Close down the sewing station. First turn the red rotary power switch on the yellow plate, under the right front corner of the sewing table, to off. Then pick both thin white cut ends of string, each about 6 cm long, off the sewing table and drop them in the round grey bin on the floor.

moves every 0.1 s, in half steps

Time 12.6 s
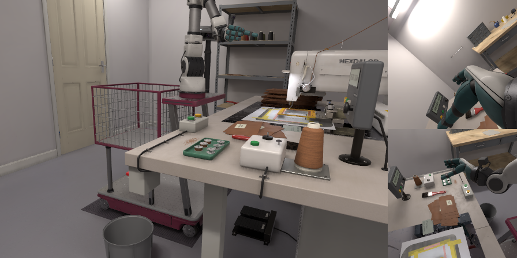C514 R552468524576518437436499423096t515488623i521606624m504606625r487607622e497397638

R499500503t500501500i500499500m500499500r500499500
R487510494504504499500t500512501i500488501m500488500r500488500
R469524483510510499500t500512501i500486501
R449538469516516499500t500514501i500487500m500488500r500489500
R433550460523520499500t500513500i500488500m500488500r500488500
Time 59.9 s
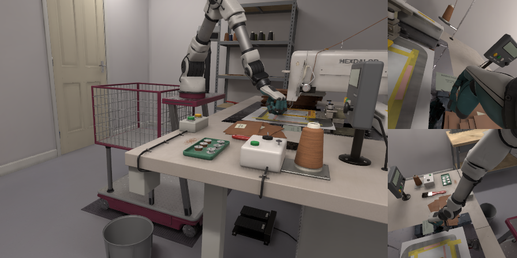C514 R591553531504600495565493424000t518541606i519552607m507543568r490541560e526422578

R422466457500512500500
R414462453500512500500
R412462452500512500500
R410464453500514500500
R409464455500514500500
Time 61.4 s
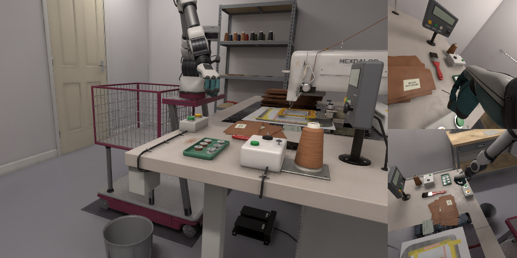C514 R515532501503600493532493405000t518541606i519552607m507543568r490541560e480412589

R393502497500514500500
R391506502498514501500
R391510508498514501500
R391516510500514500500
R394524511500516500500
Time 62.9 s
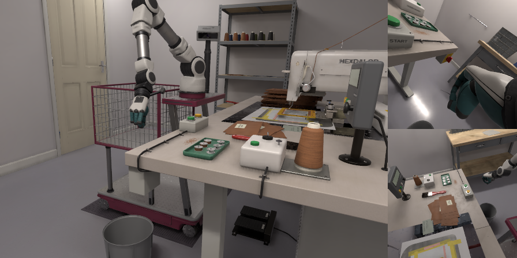C514 R445570507500600493491493401000t518541606i519552607m507543568r490541560e436436582

R467604515500516500500e459580459
R474604517498514501500
R478608516498514501500
R482604515500514500500
R480604515500514500500e471592470
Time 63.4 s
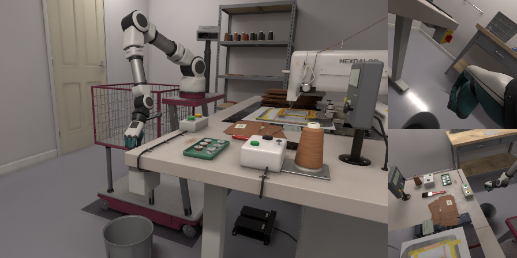C514 R439598511499600493477493403000t518541606i519552607m507543568r490541560e426460571

R480604515500514500500e473596476
R480606515498514501500e476600479
R482604515498512501500e481598481
R480606515500514500500e485600486
R482604515500514500500e488600489
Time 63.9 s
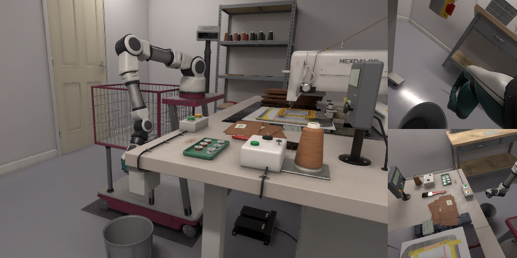C514 R433626514498600494465493406000t518541606i519552607m507543568r490541560e420487566

R480606515499514503500e492602494
R480604515499512503500e495600498
R480604515500514500500e499600503
R482606515500514500500e502600506
R482604515500514500500
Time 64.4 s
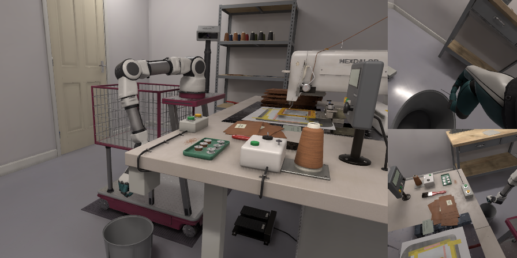C514 R428654518497600494454494411000t518541606i519552607m507543568r490541560e419514566

R483590512498512501500
R485580512498510501500
R488560508498508501500
R492542507500506500500e505540509
R495522504
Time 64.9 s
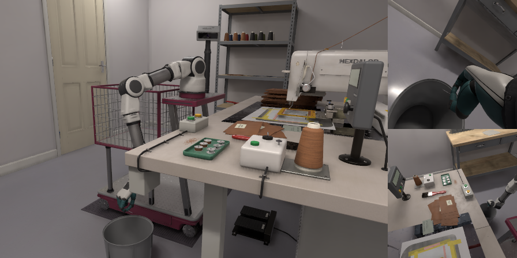C514 R425673520497600494447493416000t518541606i519552607m507543568r490541560e421533568

hold
hold
hold
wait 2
Rt500501499i500499499
Rt500496500i499505500m500500502r500499503
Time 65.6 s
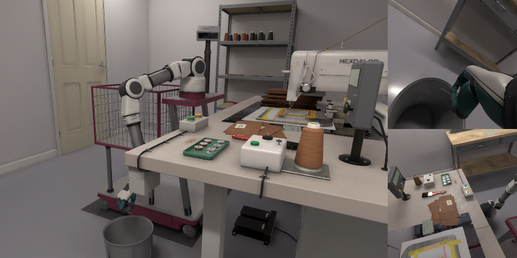C514 R424674520497600494446493416000t518541606i519552607m507543568r490541560e421534568

Rt500490502i498511501m500501504r500499505
Rt500489501i498512501m500501504r500499506
Rm500500502
Rm500500502
hold
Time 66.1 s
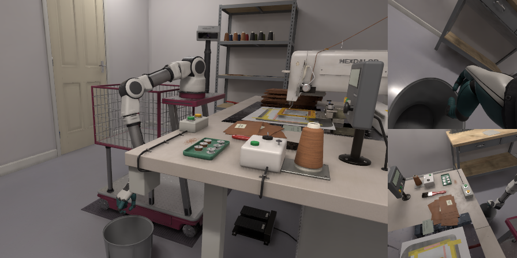C514 R424674520497600494446493416010t518529607i517565608m507544572r490540566e421534568

Rm500500502
hold
hold
hold
R502478506496500501500t499490500i499511499
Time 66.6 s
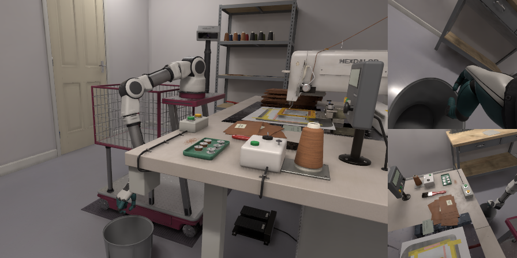C514 R424674520497600494446493416010t518529607i517565608m507544574r490540566e421534568

R505452509493500504500t497483508i498518509
R506428513489500506500t496483510e478444503
R508416516489500506500i499510507e475436508
R508412518489500506500t499495503e475432508
R510410518487500506500i500502501e480432509
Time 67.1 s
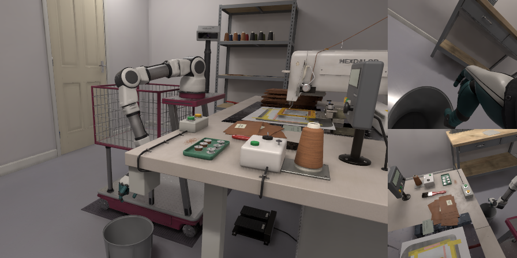C514 R426655523492599486447484417040t514509617i515585618m507544574r490540566e416519570

R510412518487500506500t501499501e482434510
R510412518487500506500e486436509
R507428514491500505500e490446508
R506448511493500504500e494460506
R504474505
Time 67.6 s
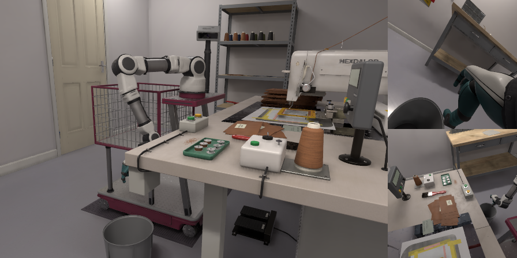C514 R428635527486596477448473419041t515509618i515586618m507544574r490540566e413505572

hold
hold
hold
hold
hold
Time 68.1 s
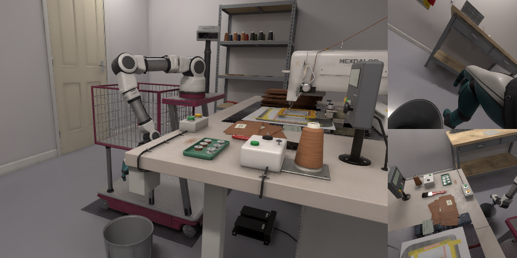C514 R428634527486596476448473419041t515509618i515586618m507544574r490540566e413505572

hold
hold
hold
hold
hold
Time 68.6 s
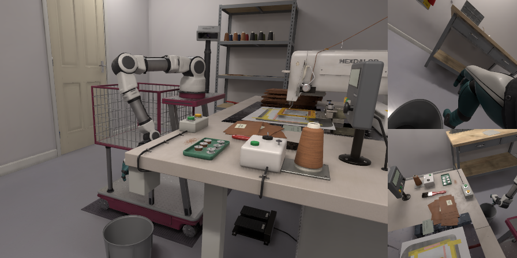C514 R428634527486596476448473419041t515509618i515586618m507544574r490540566e413505572

done
